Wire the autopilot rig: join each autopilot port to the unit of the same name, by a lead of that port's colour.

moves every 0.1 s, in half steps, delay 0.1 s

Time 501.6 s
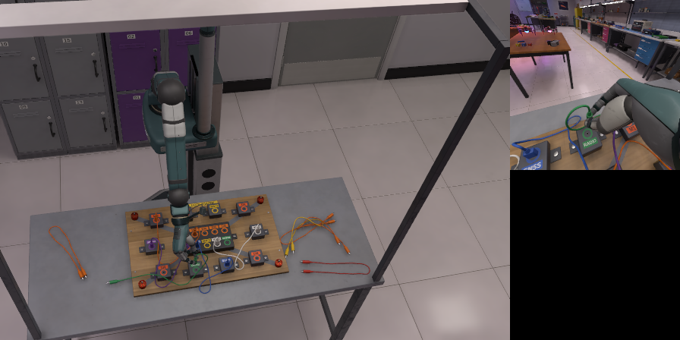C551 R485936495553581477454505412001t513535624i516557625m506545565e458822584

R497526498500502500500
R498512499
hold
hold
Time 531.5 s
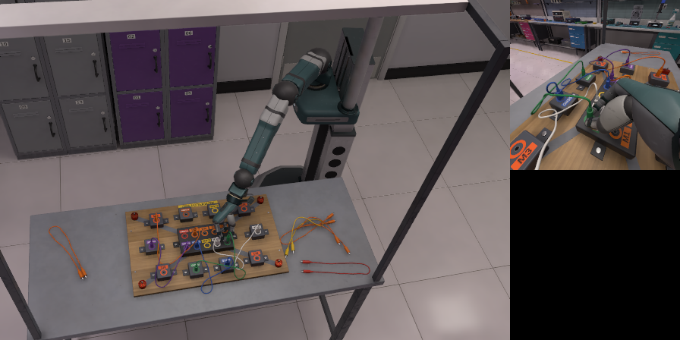C551 R514949528528578444406509466001t513536624i516558625m507544565e559855633

R497502498
hold
R502500497
R505500499
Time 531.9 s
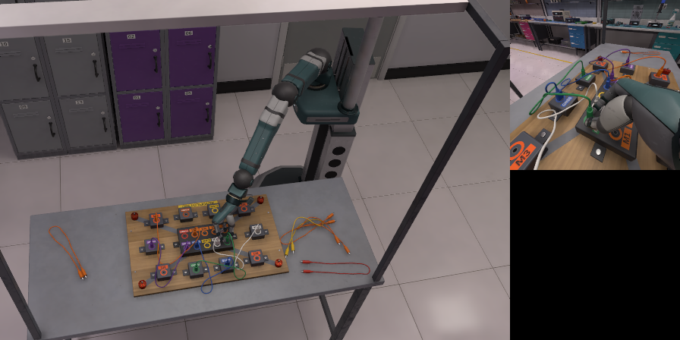C551 R514949528528578444406509466001t513535624i516558625m507544565e559856633

R503502502
R501502505
hold
R500502500t500507498i501494498
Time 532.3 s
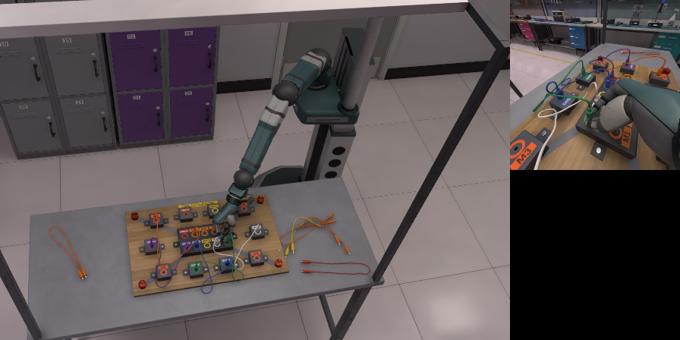C551 R514949528528578444406509466001t513535624i516558625m507544565e559856633

R499504497t500508498i501492498m500501499
R500504500t501510497i502491497m500501498
R500504500t501511497i501490497
Rt502512496i502489496
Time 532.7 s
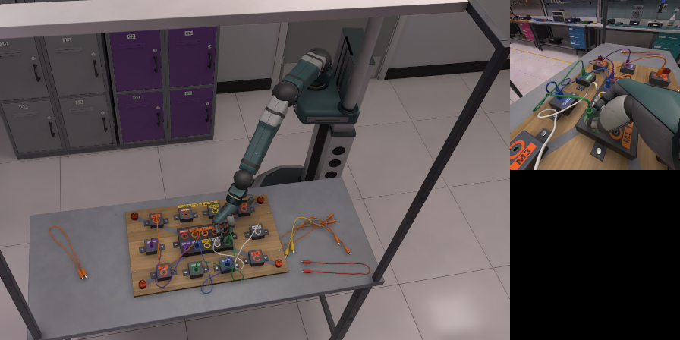C551 R514949528528578444406509466000t513536624i517557625m507545564e559856633

Rt502514495i502488495
hold
hold
R502500501t502513496i501489496
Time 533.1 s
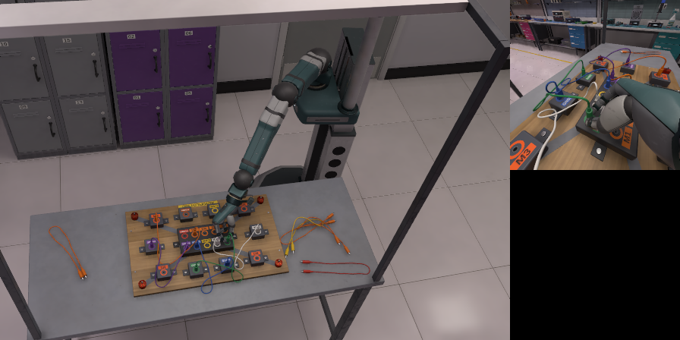C551 R514950528528578444406509466000t513536624i517557624m507545563e559856633

R499496502
Rt502509497i501492497
Rt502505499i500495499
R497500501t502504499i500496499m500500501
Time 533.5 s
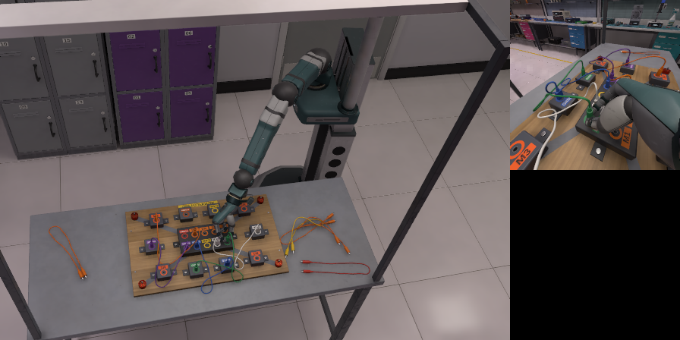C551 R514949528528578444406509466000t513536624i517558625m507545563e559856633

R496500502t501504499m500500502
R498502499m500499502
R500500496m500499502
R504502498
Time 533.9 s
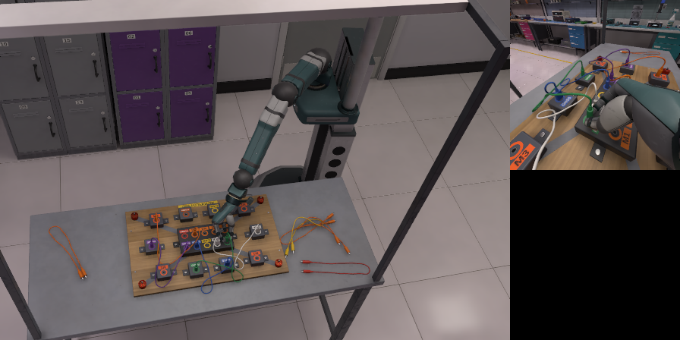C551 R514949528528578444406509466001t514535624i516558625m507544565e559856633

R504502500t501506498i501495498
R504502505t501507498i501494498
R501502505t500505499i500496499
R496502502i500495499
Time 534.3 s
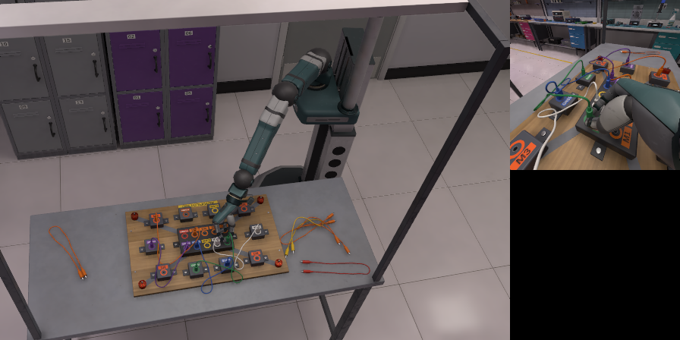C551 R514949528528578444406509466000t514536624i516558625m507544566e559856633

R496502500t500506498i501494498
R498502499t500507498i501492498m500501499
R501504498t500508497i501492497m500501498
Rt500509497i501491497
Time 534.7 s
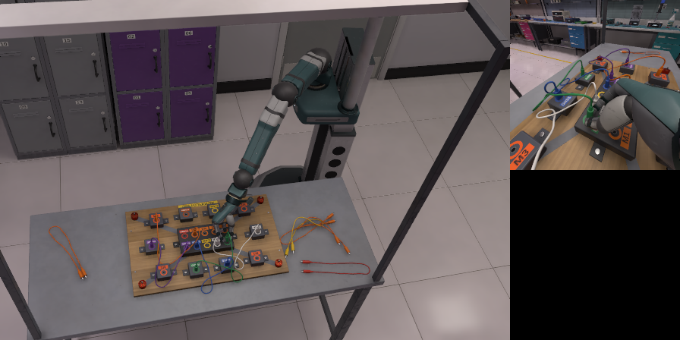C551 R514949528527578444406509466000t513536624i516558625m507544565e559856633

Rt501510497i502490497m500500498
R502502501
hold
hold
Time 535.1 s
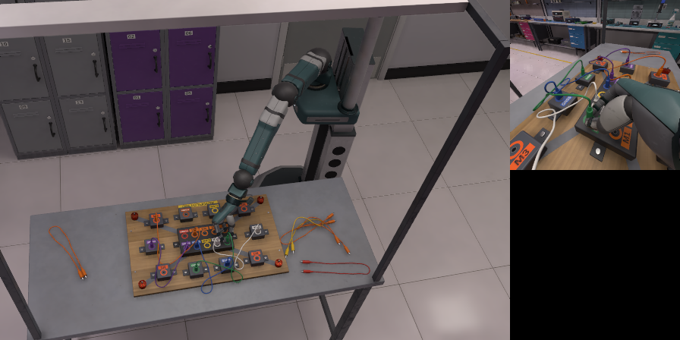C551 R514950528528578444406509466000t513536624i517557625m507545563e559856633

R501504498t501512496i501489495
Rt502514496i502487495
R501506498
Rt501515495i502487495
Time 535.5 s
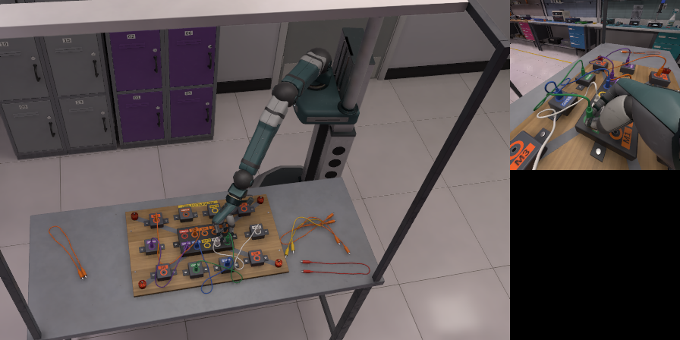C551 R514950528528578444406509466000t513536624i517557625m507545563e559857633

R502508501
hold
hold
hold
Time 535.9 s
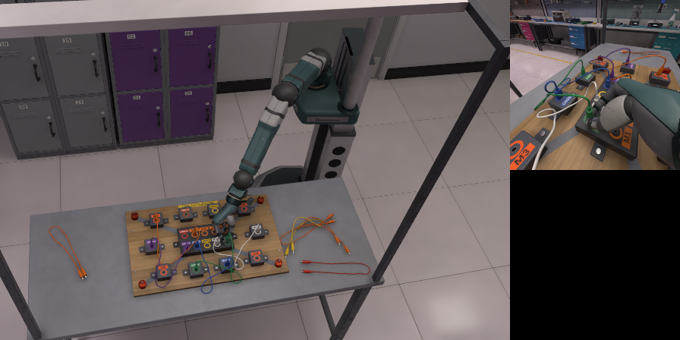C551 R514950528527578444406509466000t513536624i516557625m507545563e559857633

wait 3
R501508498
Rt502514495i502488495
R504508498
R504508500
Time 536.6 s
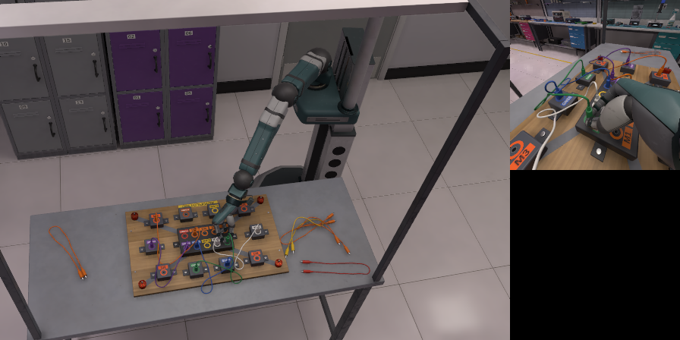C551 R514950528528578444406509466000t513536624i516557624m507545563e559857633

hold
R502508501
hold
hold
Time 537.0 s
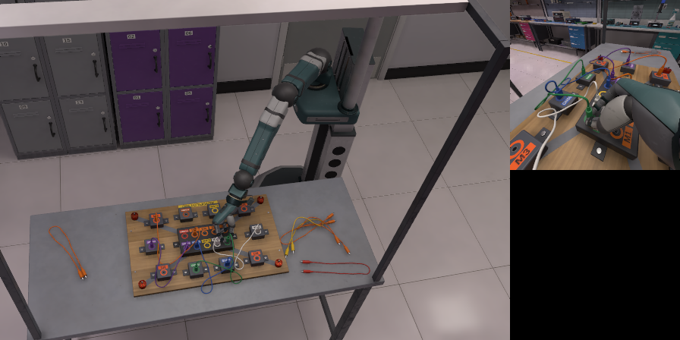C551 R514950528528578444406509466000t513536624i516557624m507545563e559857633

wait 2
R499508502
hold
R498508499
hold
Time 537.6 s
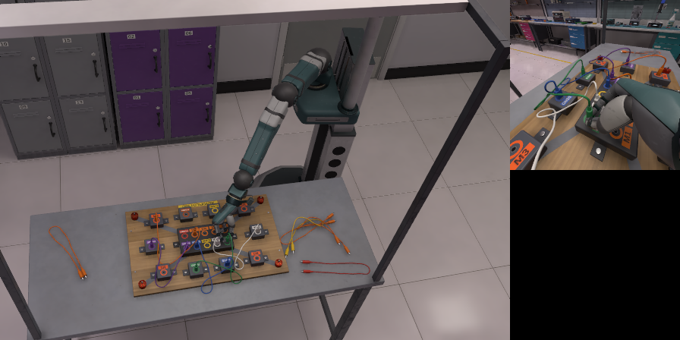C551 R514950528527578444406509466000t513536624i516557624m507545563e559857633

R499506497
R502506497
R503506499
hold
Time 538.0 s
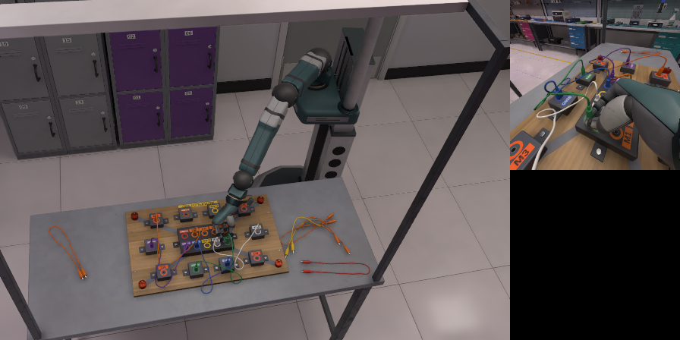C551 R514950528528578444406509466000t514536624i516557624m507545563e559857632

hold
R500506500
hold
hold
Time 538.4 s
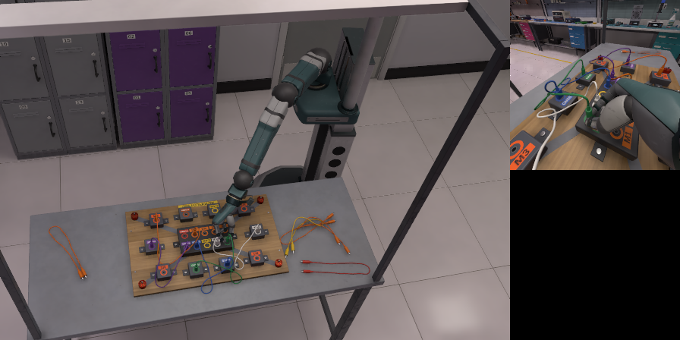C551 R514950528528578444406509466000t514536624i516557624m507545563e559857633

R502506501
R502508501
hold
R499508502
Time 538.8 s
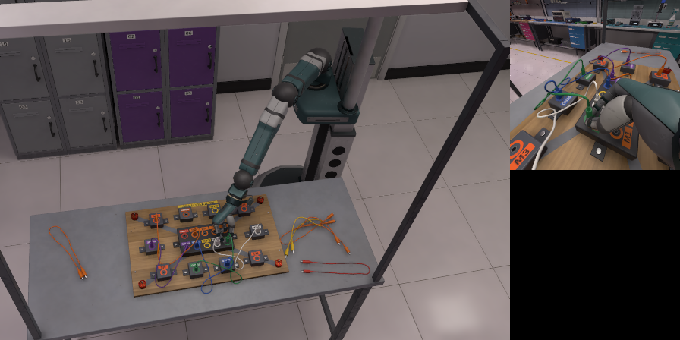C551 R514950528528578444406509466000t514536624i516557624m507545563e559857633

hold
R498510499
R501510498
R504510498
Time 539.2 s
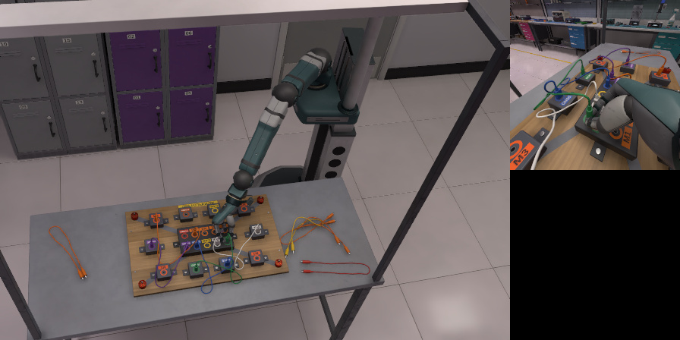C551 R514950528527578444406509466000t514536624i516557624m507545563e559857633

R504508498t500514495i503487495
hold
R502508501
R500508500
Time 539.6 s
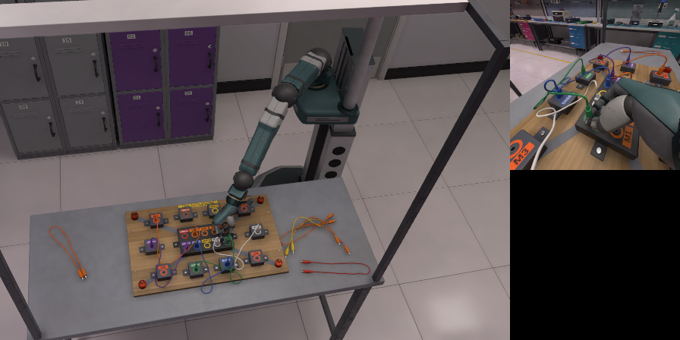C551 R514951528528578444406509466000t514537624i517557624m507545563e559858632

hold
hold
R501502498t499507498i500493498
R501498498t499500500i500499500
Rt500498500i500502500
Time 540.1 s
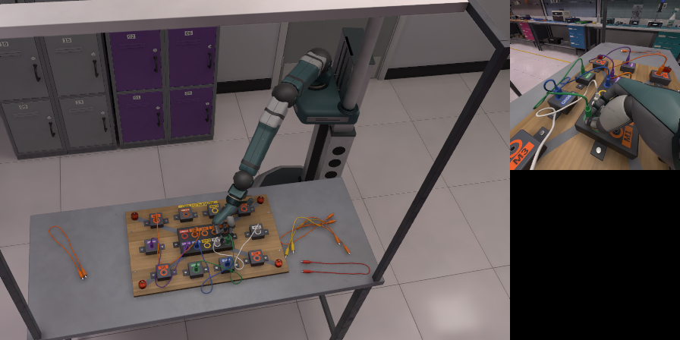C551 R514951528528578444406509467000t514537624i518557625m507545563e559857632

Rt501498500
R499498497
R499498497
Ri500502500
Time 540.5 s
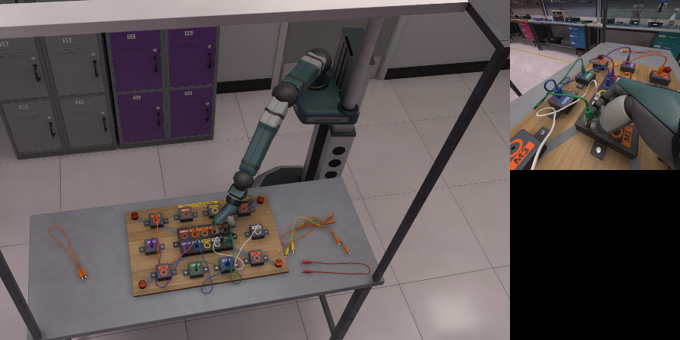C551 R514951528528578444406509466002t514534624i518558624m507545563e559857633

hold
Ri500503500
R502490497
R503482495i500504501
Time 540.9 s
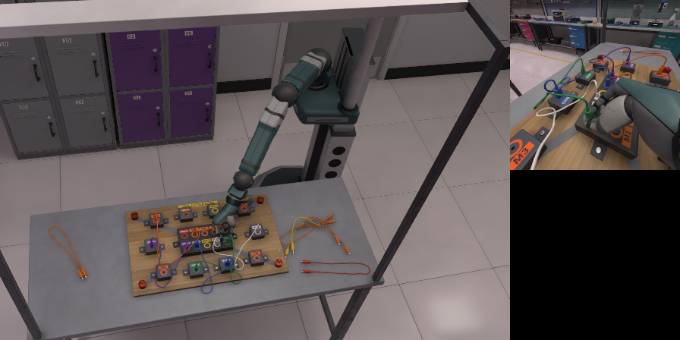C551 R514951528528578444406509466003t514534624i518558624m507545563e559857633

R503478495
R503478495
R502486497
Ri500497500
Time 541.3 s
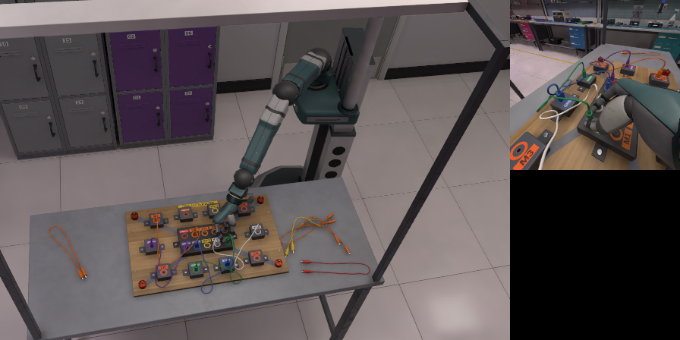C551 R515947527528578444406509466004t515534624i518562625m507545563e560855633

hold
Rt501504500i498498500m499499511
Ri498497500
Rt501500500i498501500
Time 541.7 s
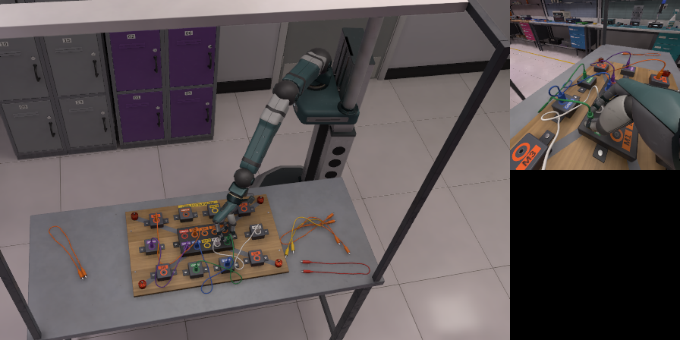C551 R515946527528578444406509466003t515534624i517560625m507544565e560854633

Rt500503499i500496499
Rt501508497i502491497m500500497
Rt501512496i502488496
hold
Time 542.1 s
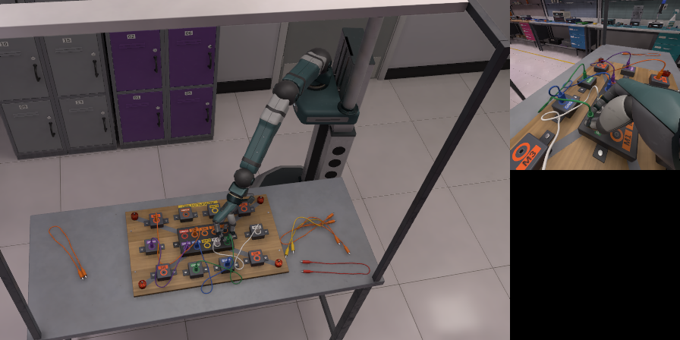C551 R515946527528578444406509466001t515536624i516559625m506543573e560854633

Rt501511496i502488496m500500497
Rm500500497
Rm500500497
Rm500500497
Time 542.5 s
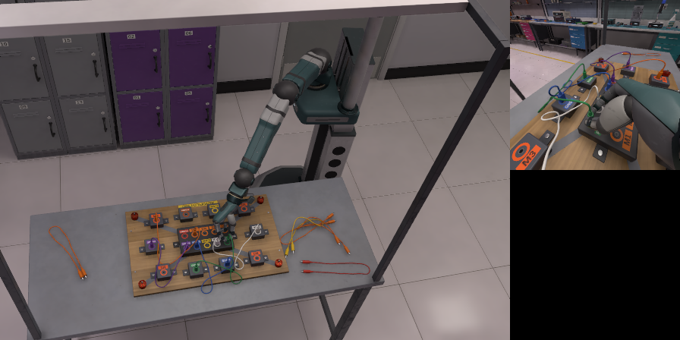C551 R515947527528578444406509466000t515536624i517558625m506544569e560854633

hold
Rm500500497
R500500500
R499502502
Rm500501498
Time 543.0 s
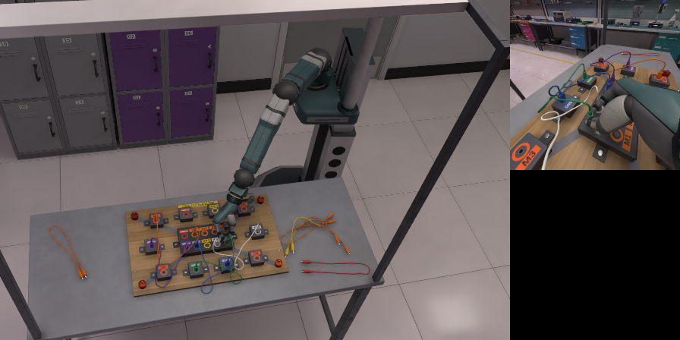C551 R515947527528578444406509466000t515536624i517558625m506544565e560854633

R499502502
hold
hold
R500504500t501516495i502484494
R501506503t501517494i502483493
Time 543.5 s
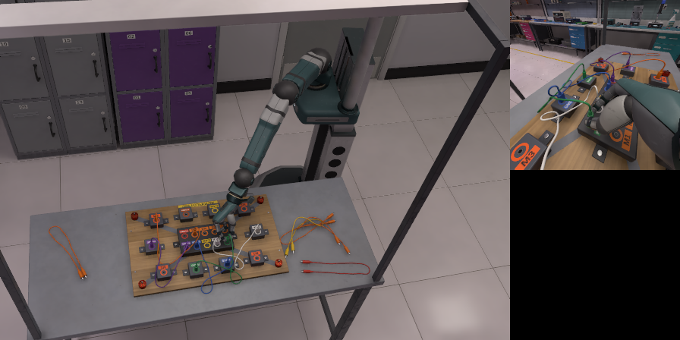C551 R514947527528578444406509466000t515536624i517558625m506545563e560855633

R501508503
R499510502
R500512500
R503514499
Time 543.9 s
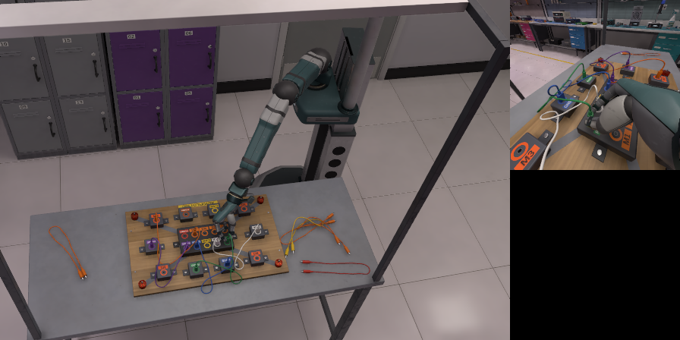C551 R514947527528578444406509466000t515536624i518557625m506545563e560855633

R503516502
R502518504
hold
R498516503
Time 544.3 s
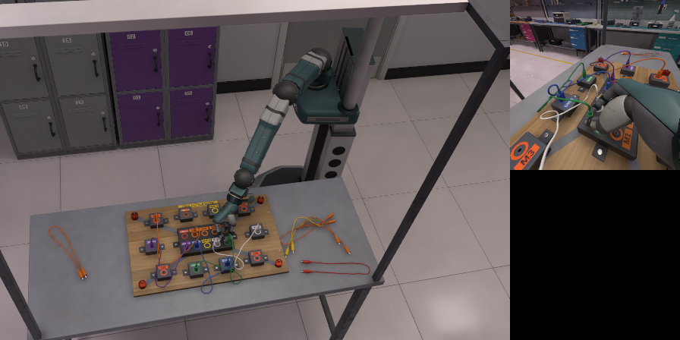C551 R515948527527578443406509466000t516536624i518557625m506545563e560855633

R499516502
hold
R503516499
hold
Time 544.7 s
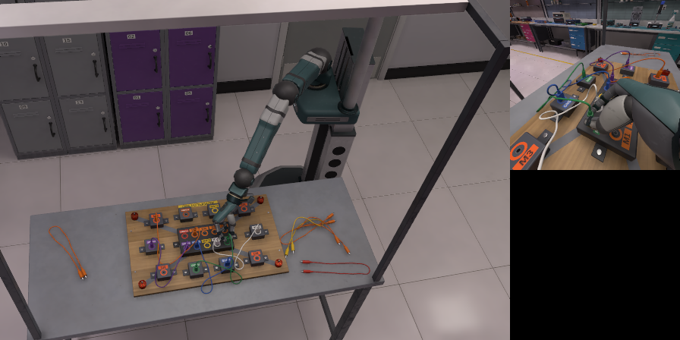C551 R514948528527578443406508466000t516536624i518557625m506545563e559855633

hold
hold
Rt500520492i502481492
R500518500t500521492
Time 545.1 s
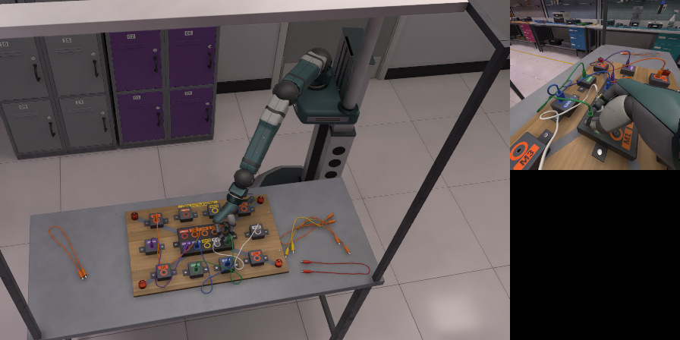C551 R515948527527578443406508466000t516536624i518557625m506545563e560855633

Ri502480491
R501518498
R502520501
R504522505
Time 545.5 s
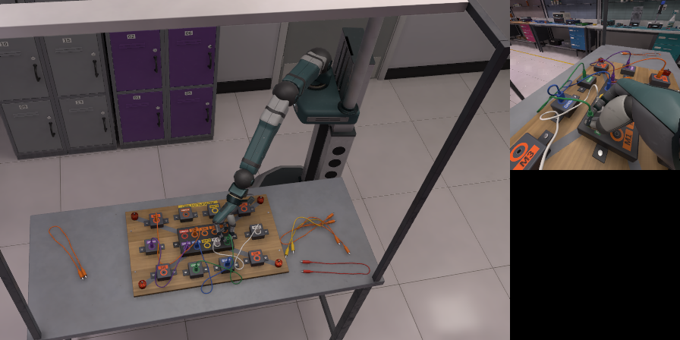C551 R514948527527578443406508466000t516536624i516557624m506545563e560856633

R501522505
R500522504
hold
R502520501t502522492i503481492
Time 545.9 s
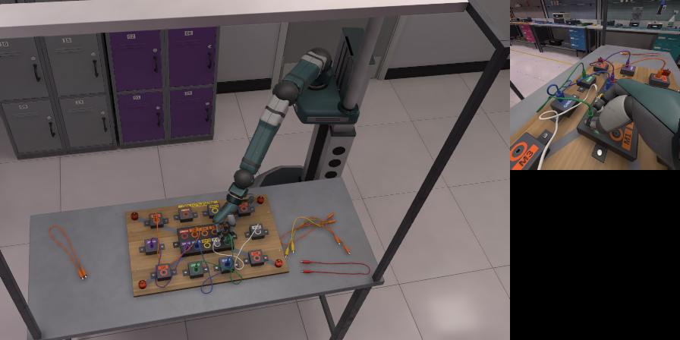C551 R514948527527578443406508466000t516536624i517557624m506545563e559856633

hold
hold
hold
R502520501t500523490i502479490
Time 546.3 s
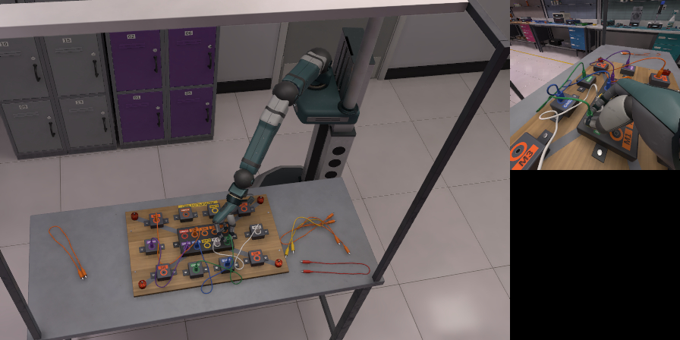C551 R514948527527578443406508466000t517536624i518557625m506545563e559856633

Rt500524490i502478490
Rt500525489
R501520498
R499520497
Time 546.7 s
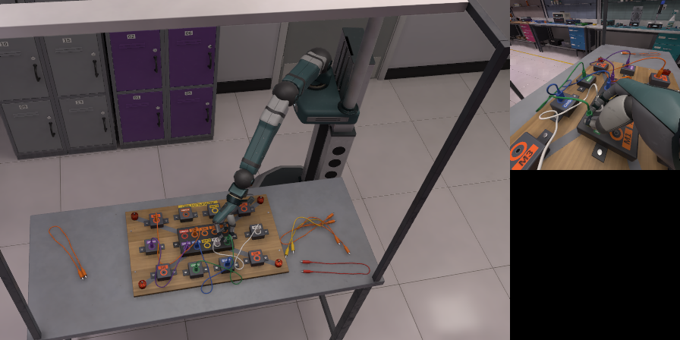C551 R514948527527578443406508466000t517537624i519557625m506545563e559856633

R498520499
R499520502
R501520505
R503520506
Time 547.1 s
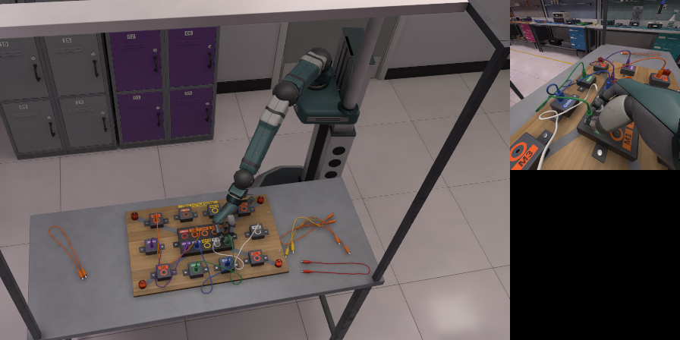C551 R514948527527578443406508466000t518537624i520557625m506545563e559856633

R506520506
Rt501524490i501477489
R504520500
R503520499
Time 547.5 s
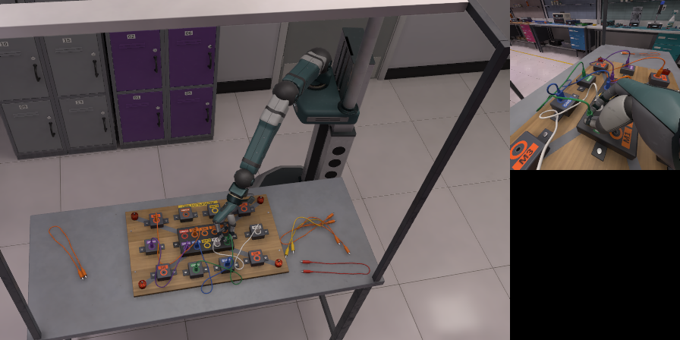C551 R515948528527578443406508466000t517537624i518557625m506545563e560855633

R500522500
hold
hold
hold
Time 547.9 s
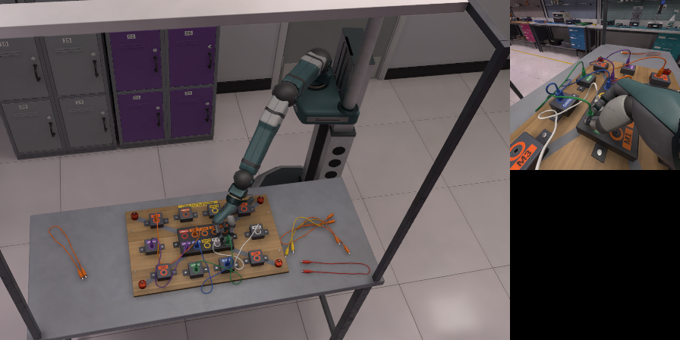C551 R514949527527578443406508466000t517536624i516557624m506545563e559856633

R502506501t500513496i502488496
R502498501t500501500i500499500
R503498499t500498500i500502500
Rt501498500i500502500
